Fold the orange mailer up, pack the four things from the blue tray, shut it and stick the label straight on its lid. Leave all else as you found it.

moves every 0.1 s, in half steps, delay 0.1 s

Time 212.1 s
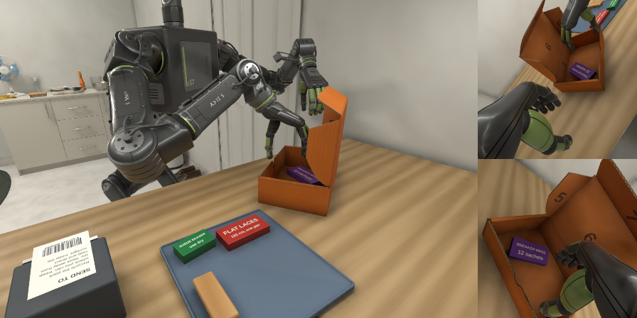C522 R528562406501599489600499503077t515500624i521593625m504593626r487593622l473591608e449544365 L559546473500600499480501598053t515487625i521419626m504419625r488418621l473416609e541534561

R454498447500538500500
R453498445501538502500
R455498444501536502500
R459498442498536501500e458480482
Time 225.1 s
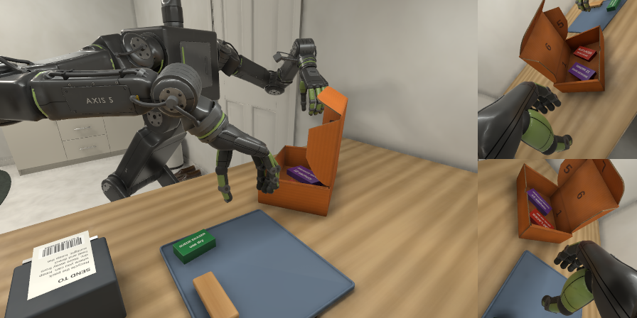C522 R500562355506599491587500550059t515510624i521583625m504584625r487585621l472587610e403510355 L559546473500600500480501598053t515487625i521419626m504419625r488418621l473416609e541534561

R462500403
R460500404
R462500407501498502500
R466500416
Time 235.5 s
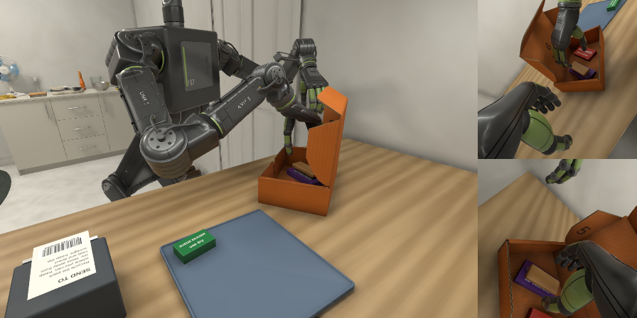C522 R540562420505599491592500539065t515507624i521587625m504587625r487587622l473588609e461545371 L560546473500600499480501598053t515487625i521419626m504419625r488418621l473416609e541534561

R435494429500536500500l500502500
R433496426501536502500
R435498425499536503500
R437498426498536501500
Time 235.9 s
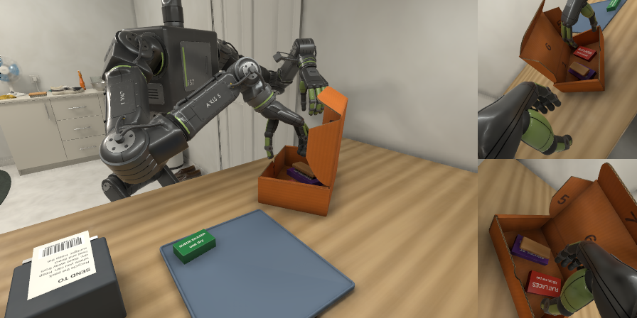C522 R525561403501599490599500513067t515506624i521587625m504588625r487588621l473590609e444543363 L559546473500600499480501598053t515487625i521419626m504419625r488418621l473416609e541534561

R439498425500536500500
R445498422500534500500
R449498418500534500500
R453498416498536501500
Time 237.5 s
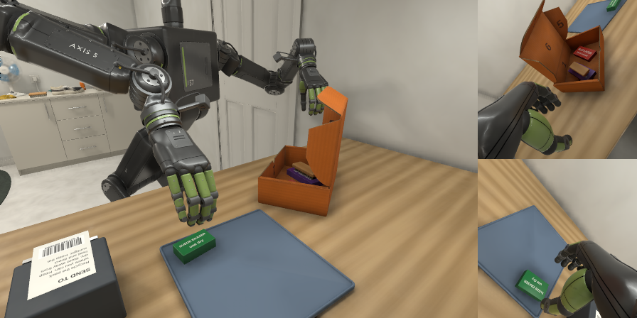C522 R477563348493600493566500425067t515506624i521587625m504588625r487588621l473590609e396480360 L559546473500600500480501598053t515487625i521419626m504419625r488418621l473416609e541534561

hold
R501498502
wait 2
R499498503
R502498504
hold
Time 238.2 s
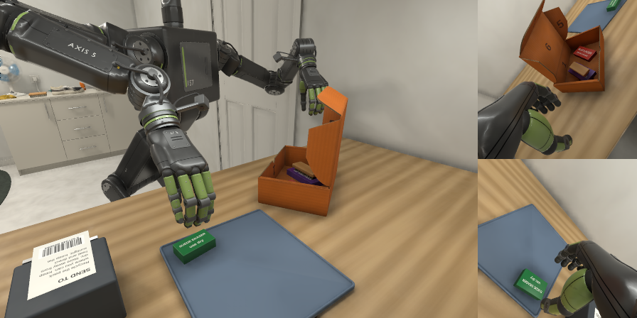C522 R477563348492599493566500425067t515506624i521587625m504588625r487588621l473590609e396480360 L559546473500600500480500598053t515487625i521419626m504419625r488418621l473416609e541534561

hold
hold
R500524509
R500550513500502500500
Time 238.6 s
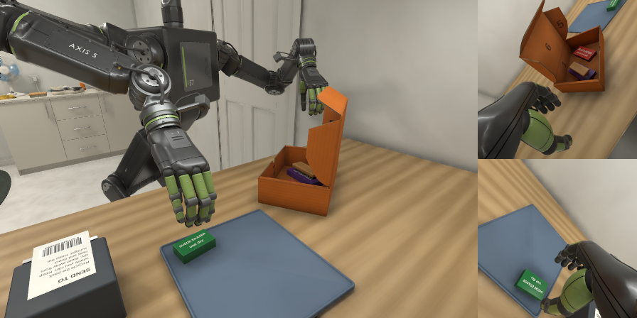C522 R477565349492599493566500425067t515506624i521587625m504588625r487588621l473590609e397483359 L559546473500600500480501598053t515487625i521419626m504419625r488418621l473416609e541534561

R502560513
R500560509
R499554507
R499544503
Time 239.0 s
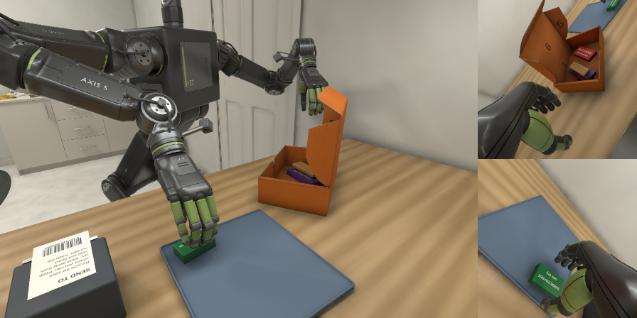C522 R477579351492599493566500425067t515506624i521587625m504588625r487588621l473590609e398495356 L559546473500600500480500598053t515487625i521419626m504419625r488418621l473416609e541534561

R499524503
R499506503
hold
hold
Rt500512500i500487500m500488500r500488500l500489500
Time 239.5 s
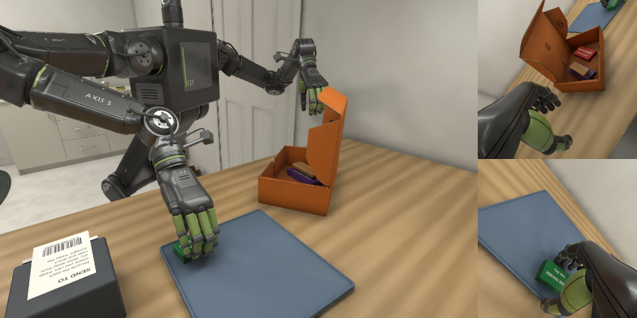C522 R477582351492599493566500425067t515506624i521587625m504588625r487588621l473590609e398498356 L559546473500600500480500598053t515487625i521419626m504419625r488418621l473416609e541534561

hold
Rt500512500i500487500m500488500r500488500l500490499
Rt500510500i500488500m500488500r500488500l500491499
Rt500509500i500490500m500488500r500488500l500489500
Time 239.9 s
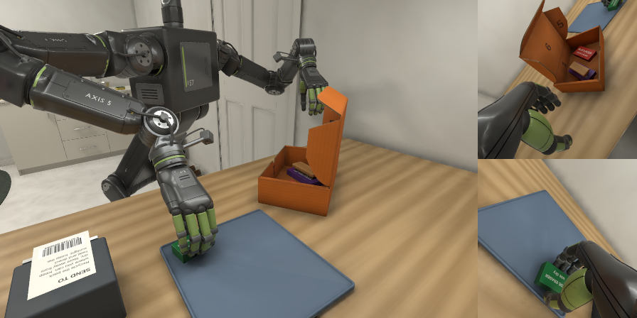C522 R477582351492599493566500425039t515519625i521572625m504574625r487574622l473576609e399498356 L559546473500600500480500598053t515487625i521419626m504419625r488418621l473416609e541534561

Rt500506500i500499500m500495500r500495500l500494500
Rt500503499i499500499m500502499r500499500l500497500
Rt500508498i499499499m500502499r500499499
Rt500512497i500495499m500500499
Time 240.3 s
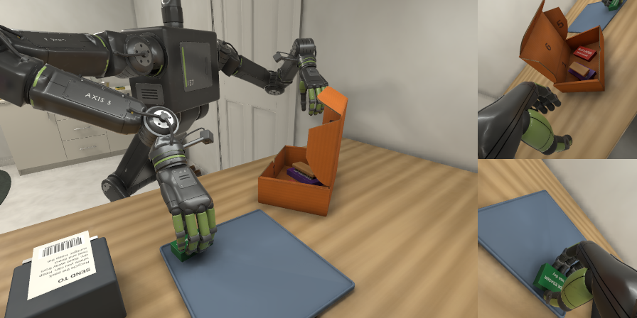C522 R477582351492599493566500425038t516519625i521571625m504572625r487570622l473569609e398498356 L559546473500600500480500598053t515487625i521419626m504419625r488418621l473416609e541534561

Rm500498499
Rt499511498i500493499m500496499r501499500l500498500
hold
hold
R500470500r500498499
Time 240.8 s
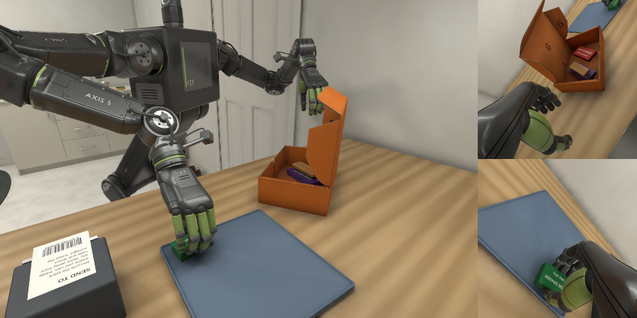C522 R477582351492599493566500425036t516520624i521571625m504571625r488571622l473568609e398498356 L559546473500600500480500598053t515487625i521419626m504419625r488418621l473416609e541534561

R503442501
R513430509500496500500
R525432519500492500500
R536446525498480501500
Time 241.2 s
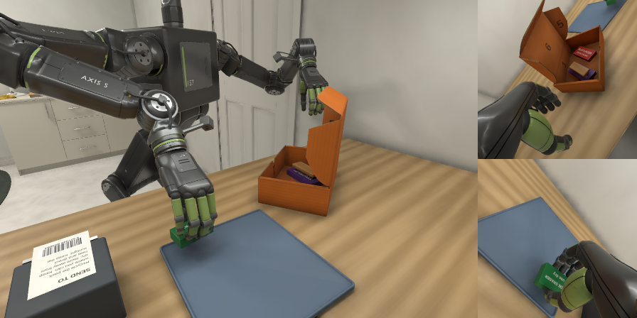C522 R479571352492599493567500426036t516520624i521570625m504571625r487570621l473567609e398491357 L559546473500600500480500598053t515487625i521419626m504419625r488418621l473416609e541534561

R547464528498468501500
R555474531500464500500
R559478536500464500500
R558480541500464500500
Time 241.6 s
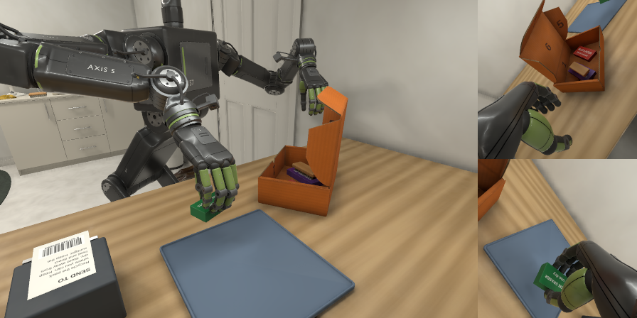C522 R490563358494599491583500444036t516520624i521570625m504571625r487570621l473567609e401505355 L559546473500600500480500598053t515487625i521419626m504419625r488418621l473416609e541534561

R556484546500462500500
R552486553500462500500
R548488557500462500500
R543492561500462500500
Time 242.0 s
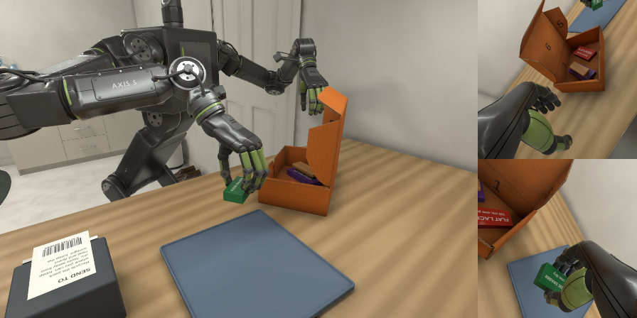C522 R503560369496599490595501470036t516520624i521570625m504571625r487570621l473567609e411523355 L559546473500600500480500598053t515487625i521419626m504419625r488418621l473416609e541534561

R539496566499462498500
R535496568499464498500
R533496568500464500500
R537498567500462500500
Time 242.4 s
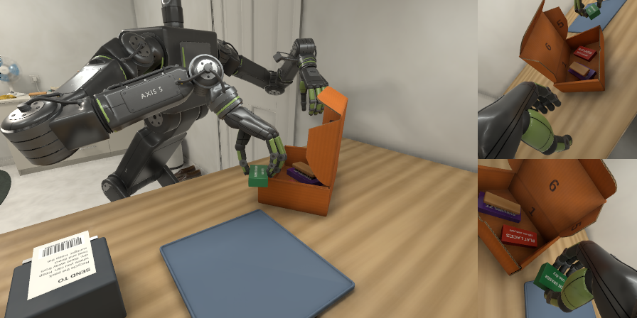C522 R512559383500599489600500499036t516520624i521570625m504571625r487570621l473567609e423533356 L559546473500600500480500598053t515487625i521419626m504419625r488418621l473416609e541534561

R540500560500462500500
R549502554500464500500t498511498r500499500
R557502548500464500500
R560508542502462499500
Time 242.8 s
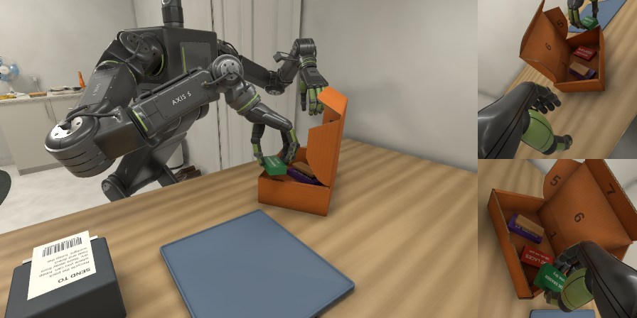C522 R522560395502599489596501528036t515520624i521570625m504571625r487571622l473567609e438539359 L559546473500600500480500598053t515487625i521419626m504419625r488418621l473416609e541534561

R555518531501466497500
R541538520499478498500
R527554509
R514560502
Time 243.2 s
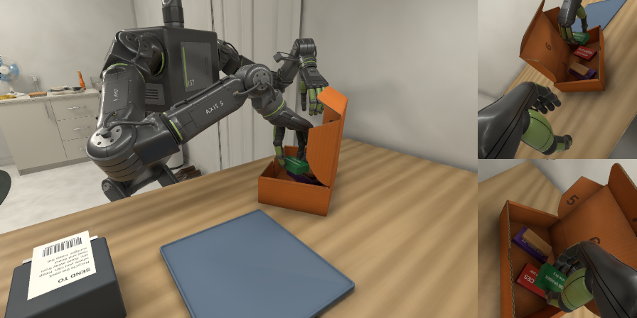C522 R533566401505599490588501547036t514520624i521570625m504571625r487571622l473567609e446543363 L559546473500600500480501598053t515487625i521419626m504419625r488418621l473416609e541534561

R507550497
R501530497
hold
R498498501500500500500
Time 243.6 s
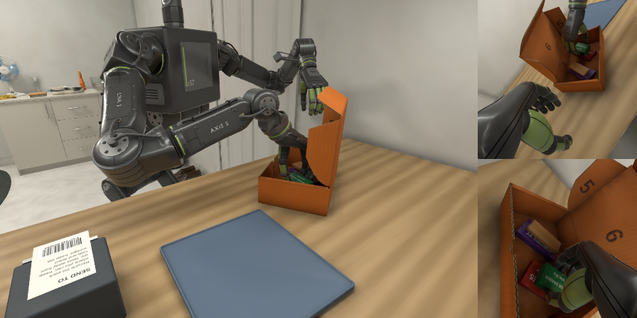C522 R535576401505599490588500547036t514520624i521570625m504571625r487571622l473567609e445546365 L559546473500600500480501598053t515487625i521419626m504419625r488418621l473416609e541534561

Rt501511498
R498498501
R497502499
R497506499
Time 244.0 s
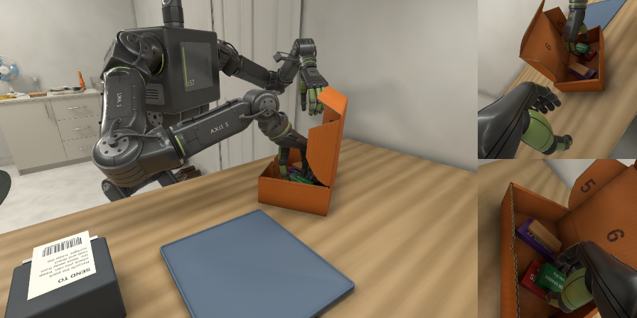C522 R535576401505599491588500547036t515520624i521570625m504571625r487571622l473567609e445546365 L559546473500600500480501598053t515487625i521419626m504419625r488418621l473416609e541534561

R500508500
R500510500
R498510501
R498510501
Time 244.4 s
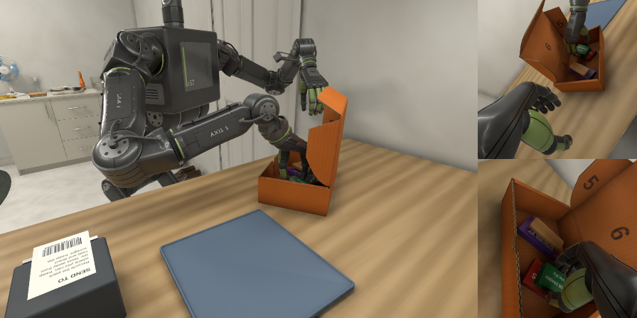C522 R535578401505599491588500547036t515520624i521570625m504571625r487571622l473567609e444546365 L559546473500600500480501598053t515487625i521419626m504419625r488418621l473416609e541534561

R498496501
hold
hold
hold
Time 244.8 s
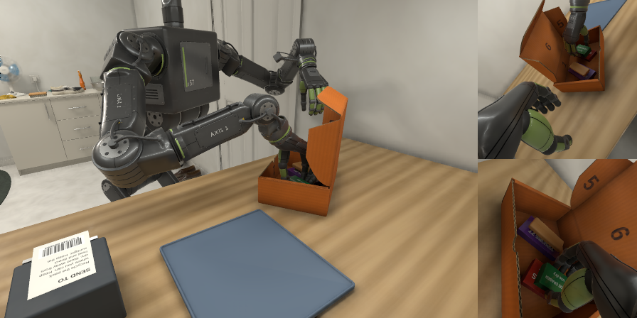C522 R535578401505599491588500547036t515520624i521570625m504571625r487571622l473567609e444546365 L560546473500600500480500598053t515487625i521419626m504419625r488418621l473416609e541534561

hold
R497498499
Rt500506499i500496499m500498499r500499500
Rt500501500i500499500m500499500r500499500
Rt500498500i500502500m500502500r500502500l500502500
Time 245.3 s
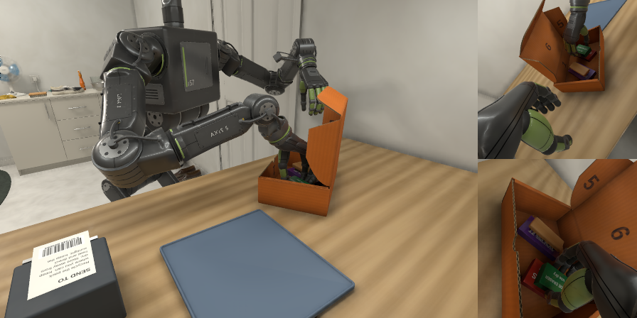C522 R535578401505599491588500547037t515519624i521570625m504571625r487571622l473567609e444546365 L559546473500600500480501598053t515487625i521419626m504419625r488418621l473416609e541534561

Rt500496500i500504500m500504500r500504500l500505500
Rt500495500i500508500m500507500r500507500l500511500
Rr500507500l500512500
Rt500499500i500504500l500508500
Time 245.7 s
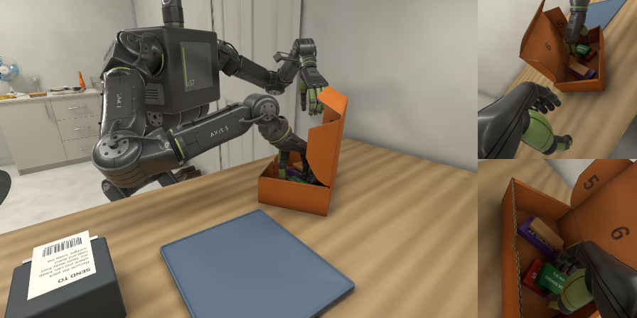C522 R535578401505599491588500547048t515515624i521577625m504577625r487577622l473577609e444546365 L559546473500600500480501598053t515487625i521419626m504419625r488418621l473416609e541534561

Rr500502500l500504500
hold
hold
R495472503
R489444501
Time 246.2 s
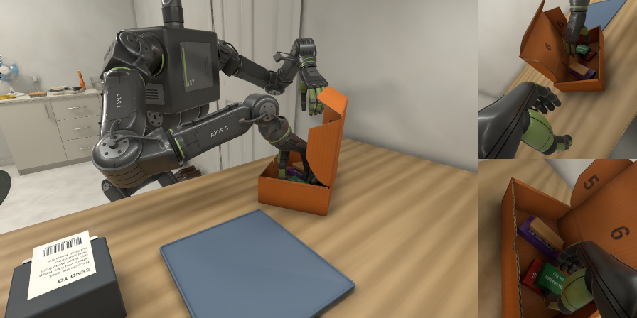C522 R535576401505599490588500547049t515515624i521578625m504578625r487579622l472581609e445546365 L559546473500600500480501598053t515487625i521419626m504419625r488418621l473416609e541534561

R474428493505500497500
R454428482512500497500
R431450462519504498500
R416476445525504497500
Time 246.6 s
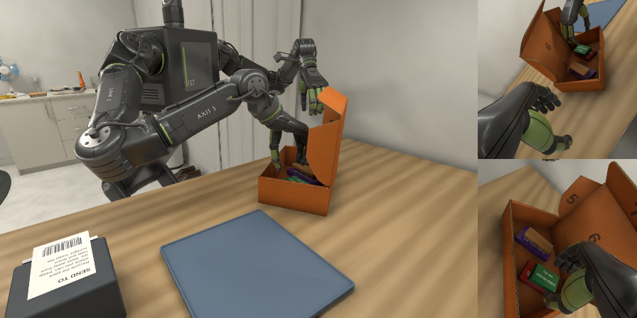C522 R526562397507600499589495546049t515515624i521578625m504578625r487579622l472581609e435539359 L559546473500600499480501598053t515487625i521419626m504419625r488418621l473416609e541534561

R420480427526504494500
R437474415528506493500
R453468407529506495500
R465462404527506496500t500498500i500502500m500502500r500502500l500502500
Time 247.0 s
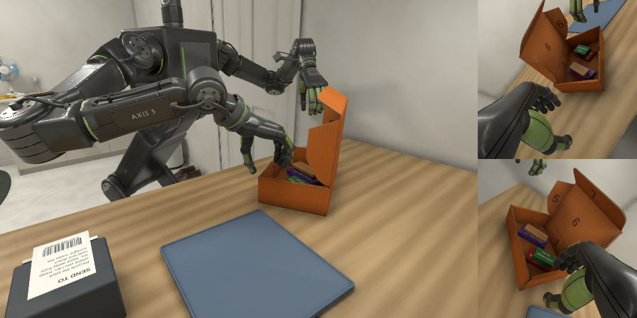C522 R512557380512597519590482539049t515515624i521578625m504578625r487579622l472581609e411526356 L559546473500600499480501598053t515487625i521419626m504419625r488418621l473416609e541534561

R471458403527506496500
R476458405527504496500i500502500
R484458403527504496500
R495458402527506496500
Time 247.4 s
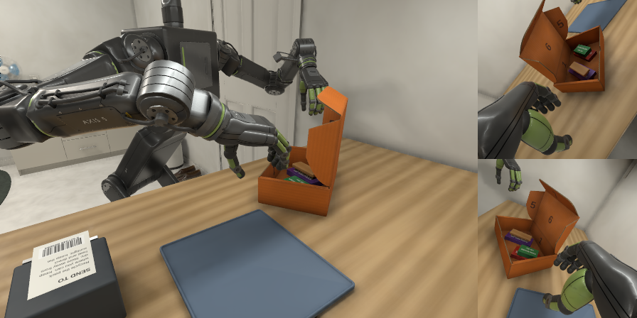C522 R507548359516591538591471530052t515513624i521580625m504580625r487581622l472583609e409523355 L559546473500600500480501598053t515487625i521419626m504419625r488418621l473416609e541534561

R503458405527506496500
R505460413525504497500
R505466433519504498500
R503478456513504498500
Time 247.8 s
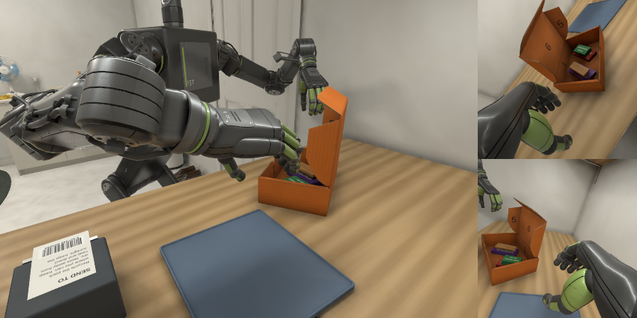C522 R509539340521582553590463521052t515513624i521580625m504580625r487581622l472583609e423527354 L559546472500600500480500598053t515487625i521419626m504419625r488418621l473416609e541534561

R501488479506502499500
hold
hold
hold
hold
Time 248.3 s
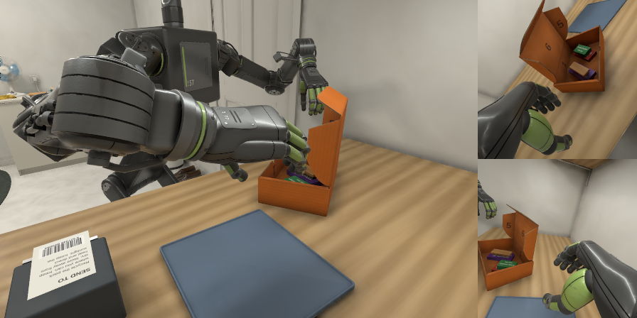C522 R509537337522580556590462519052t515513624i521580625m504580625r487581622l472583609e426526354 L559546473500600500480500598053t515487625i521419626m504419625r488418621l473416609e541534561

Rt500497501i499504501m500496499r500499500
Rt500489501i498512501m500482489r501485495l501494500
Rt500481500i496518500m501469471r502466478l504473494
Rt500479498i495517498m502469457r502463458l506458474
Rt500484497i496514497m502483464r501476454l505464455
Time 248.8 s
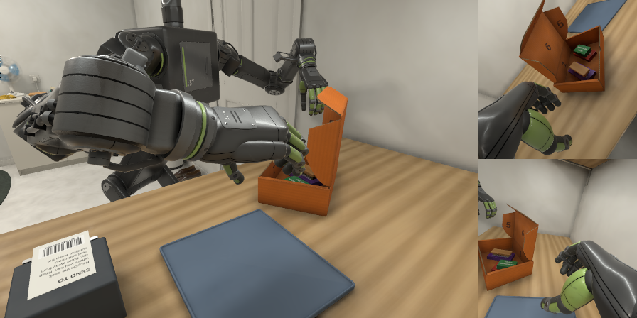C522 R509537337522580555590462519061t515499625i518595626m505555606r489556609l475566607e426526354 L559546473500600500480500598053t515487625i521419626m504419625r488418621l473416609e541534561

Rt500492498m501494478r501492467l502484460
Rr501498488l501497478
Rm500499496r500500498l501500495
Rr500500498l501500498
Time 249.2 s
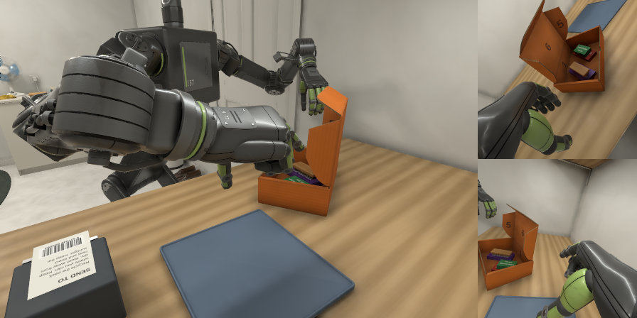C522 R509537337522580555590462519072t515488623i515606624m506544576r490540569l479539563e426526354 L559546473500600500480500598053t515487625i521419626m504419625r488418621l473416609e541534561

Rr500500498l500500498
Rr500500498l500500498 B500500508
Rr500500498l500500498 B500500524
B500500542
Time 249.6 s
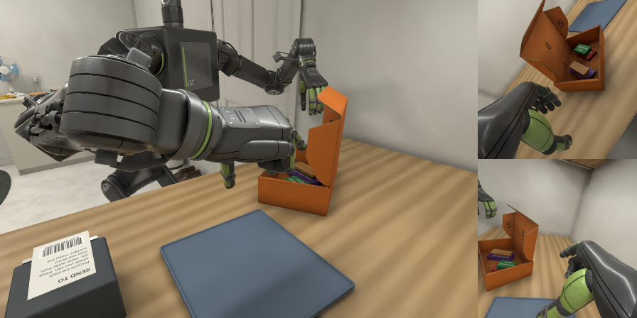C522 R513537339521580556590462522072t515488623i515606624m506544574r490540567l479538561e430526353 L559546476500600500477500597053t515487625i521419626m504419625r488418621l473416609e539534564

B500500554
B500500556
B500500550
B500500535
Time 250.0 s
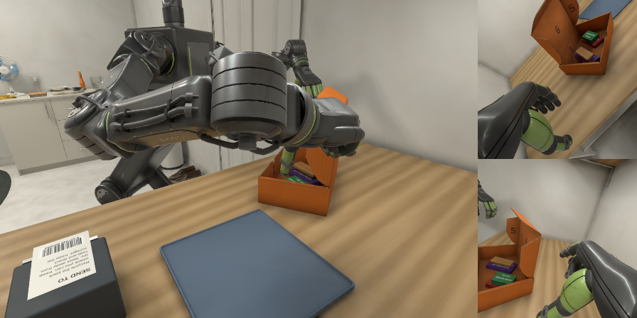C522 R536537352511580559585462536072t515488623i515606624m506544574r490540566l479539560e451526352 L559546495500600500461500592053t515487625i521419626m504419625r488418621l473416609e524534579

B500500517
hold
hold
hold
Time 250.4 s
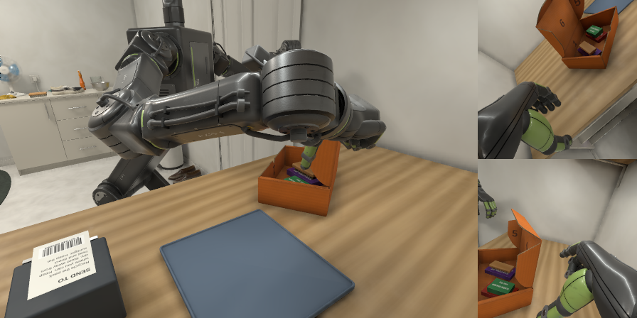C522 R540537355509580559584462539072t515488623i515606624m506544574r490540566l479539560e455526353 L559546498501600500459501591053t515487625i521419626m504419625r488418621l473416609e521534581

hold
hold
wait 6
R499496506t500506502i500494502 L506496488497502503500
R503496512t500518502i500482502 L514492472491504506500
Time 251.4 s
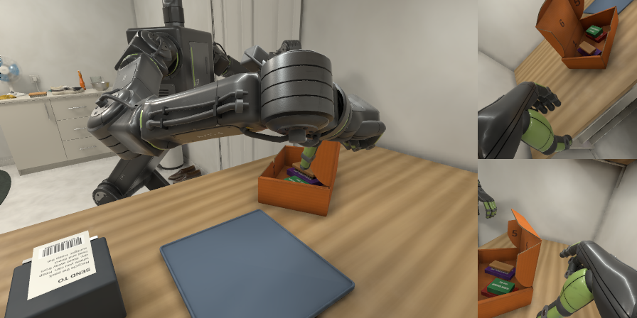C522 R540537355509580559584462539071t515489623i515605624m506544574r490540566l479539560e455526353 L559546497500600499459501591053t515487625i521419626m504419625r488418621l473416609e522534580

R506496515t500516501 L526490451484506510500
R506498519i500488500 L536488432476508514500
R507498521t500508499i500491499 L541484421473510517500
R509496522t500505500i500496500 L543484418473510517500
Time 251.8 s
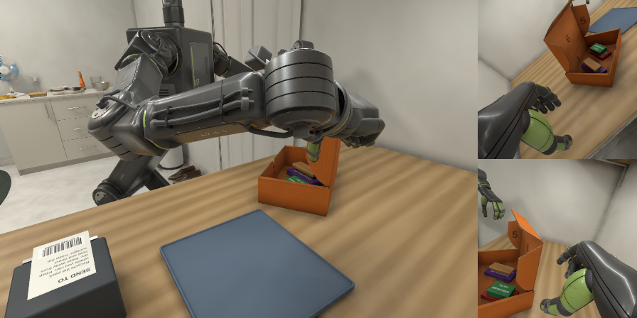C522 R541537359509580559584462539044t515506624i515586625m506544574r490540566l479539560e455527353 L566543482489598484464511593053t515487625i521419626m504419625r488418621l473416609e529537567

R512494526t501517499i501484499m500500498r500501498l500501498 L544482414473510517500
R513496530t500506500i500495500m500500499r500501500l500500499 L542484416473510517500
R515496529t501516498i501485498m500500498r500500498l500500498 L542484416471508515500
R515498529t500496500i500506500m500500501r500500501l500500501 L542484416471508515500
